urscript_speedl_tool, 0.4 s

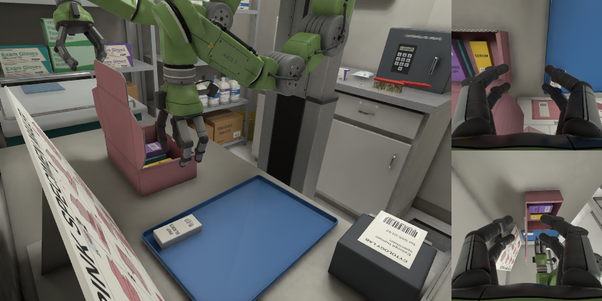R -370 149 767, 30 87 -38, 78 0 62, 44, tips 18 -30 146, 18 30 146, -18 30 147, -18 -31 146. L -81 276 521, 0 100 0, 62 0 -78, 58, tips 18 37 147, 18 -37 147, -18 -38 146, -18 37 146. Base. Camera 1279, 2 46 89, 100 -5 0

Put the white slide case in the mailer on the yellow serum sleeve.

speedl(in_tool([0.000, -0.001, 0.001, 0.00, 0.00, 0.00]), a=5) # right
rq_move(166) # right
set_thumb([0.000, 0.000, 0.000]) # right
set_index([0.000, 0.000, 0.000]) # right
set_middle([0.000, 0.000, 0.000]) # right
set_ring([0.000, 0.000, 0.000]) # right
speedl(in_tool([-0.093, 0.149, 0.035, 0.00, -0.01, 0.02]), a=5) # left
rq_move(137) # left
set_thumb([0.000, 0.000, 0.000]) # left
set_index([0.000, 0.000, 0.000]) # left
set_middle([0.000, 0.000, 0.000]) # left
set_ring([0.000, 0.000, 0.000]) # left
set_base([0.000, 0.000, 0.000])
